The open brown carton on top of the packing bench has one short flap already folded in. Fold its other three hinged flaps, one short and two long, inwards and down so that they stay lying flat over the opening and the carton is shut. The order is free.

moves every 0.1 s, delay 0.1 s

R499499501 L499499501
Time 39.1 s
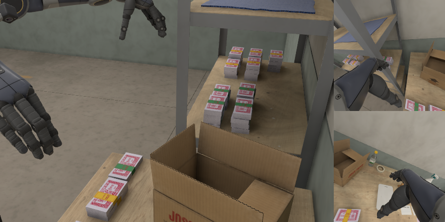C528 R444570363516599504580489441096t515488623i521606624m504606625r487607622l472604602e360569343 L482561479510595469406499467096t515512623i521394624m504394625r487393622l472396602e438543557

R502503502499499499500 L498504496500502498500
R506510504498497497500 L497512488501504496500
R511518506496494494500 L496522479501506493500
R516524508494492492500 L495529471502509490500
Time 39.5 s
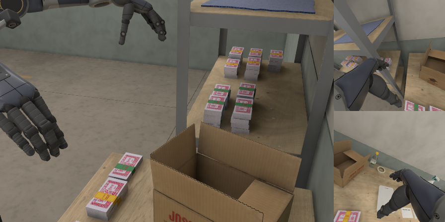C528 R446573364519598503582486444096t515488623i521606624m504606625r487607622l472604602e360571343 L482564475512595470405503470096t515512623i521394624m504394625r487393622l472396602e438544556

R519527510493492490500 L494533467502511489500e507515488
R520528511493492490500e489527513 L494533467502512488500e506515489
R519528512493491490500e487525514 L494532469501512488500e505517488
R519528512493491490500e487525516 L494532470501511488500e505518487
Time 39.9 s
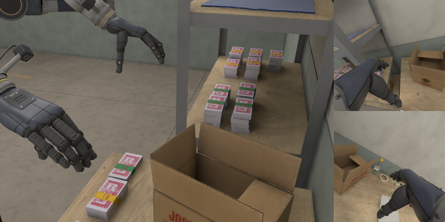C528 R456585368533594496585469457096t515488623i521606624m504606625r487607622l472604602e356583348 L481579461523592470403520487096t515512623i521394624m504394625r487393622l472396602e441551551

R519529512494492490500e489525517 L494533471501511488500e505519485
R519529511493492490500 L494532470502512488500e504520485
R518529511493492490500 L495532470502512488500e503521484
R518529511493492490500 L496533471501511488500e502521484
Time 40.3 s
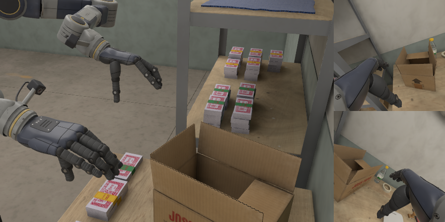C528 R465598373547588491584453472096t515488623i521606624m504606625r487607622l472604602e351593355 L479593448534588467407537505096t515512623i521394624m504394625r487393622l472396602e443559545

R517526510493492491500 L496532473501511489500e502517484
R515524510494493491500 L497529475501510490500
R512519508495494493500 L497523480501508491500
R508514506496495495500 L497518485500506494500
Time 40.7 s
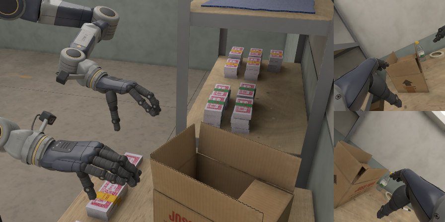C528 R473609377559580489579440486096t515488623i521606624m504606625r487607622l472604602e348601363 L478607435542583463416551520096t515512623i521394624m504394625r487393622l472396602e444567538

R504508504498497496500 L498511491500504496500
hold
hold
hold
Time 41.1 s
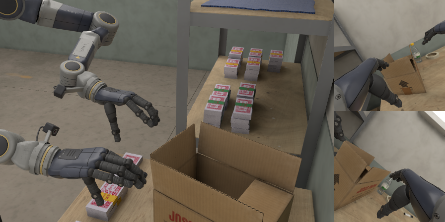C528 R475612378563577489577436491096t515488623i521606624m504606625r487607622l472604602e348604367 L478611432544581461420555524096t515512623i521394624m504394625r487393622l472396602e443571535

L499499501
hold
R498498501 L499498501
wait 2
L500501500
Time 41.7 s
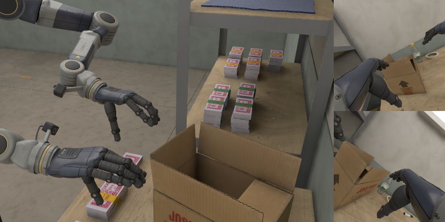C528 R475612378563577489577436491096t515488623i521606624m504606625r487607622l472604602e347604367 L478610432544581461420555524096t515512623i521394624m504394625r487393622l472396602e443571536

L506510496e501502494
L514519489e502505487
L524522480500501500500e504506478
L533520474e505506471
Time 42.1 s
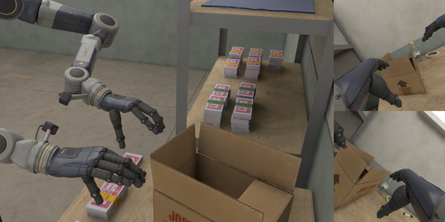C528 R475612378563577489577436491096t515488623i521606624m504606625r487607622l472604602e347604367 L482616429544581461420555524096t515512623i521394624m504394625r487393622l472396602e444572533

L536513472e506501468
R499499500 L534508473e506499467
L528512477e503502469
L522519482
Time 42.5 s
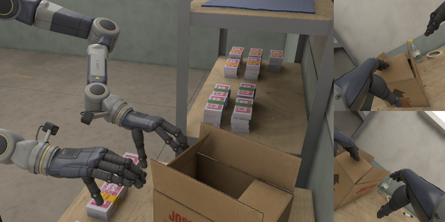C528 R475612378563577489577437491096t515488623i521606624m504606625r487607622l472604602e348604367 L498623416544581461420555524096t515512623i521394624m504394625r487393622l472396602e446573520

L515522489
L508522494
L504517498
L501509501
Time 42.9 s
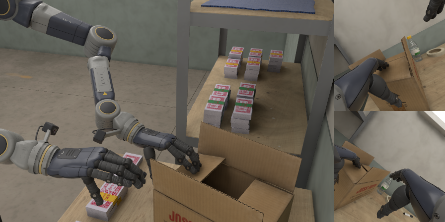C528 R475612378563577489577437491096t515488623i521606624m504606625r487607622l472604602e347604367 L504632412544581461420555524096t515512623i521394624m504394625r487393622l472396602e445577511

L504484508499500500500e505490508
L508460514498501502500e511476520
L511449519497501503500e512468527
L512450522497502504500e510467528
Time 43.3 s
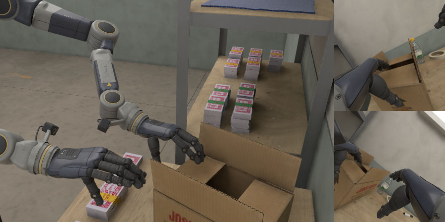C528 R475612378563577489577436491096t515488623i521606624m504606625r487607622l472604602e347604367 L506623415542581459419554524096t515512623i521394624m504394625r487393622l472396602e446574514

L517457528497502504500e506468531
L522465534496502504500e502471532
L526482539496502504500e498482529
R500501502 L527498541496502503500e495493525
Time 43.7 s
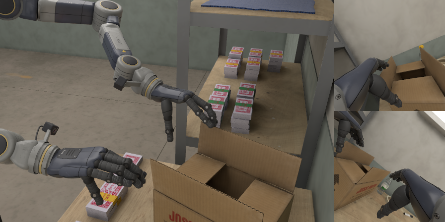C528 R475612378563577489577436491096t515488623i521606624m504606625r487607622l472604602e347604367 L515606428536581454417550523096t515512623i521394624m504394625r487393622l472396602e449560528

R505510509 L521514532496502503500
R511519517 L512523519497501503500
R519522527 L498527501
R525519534 L487524485
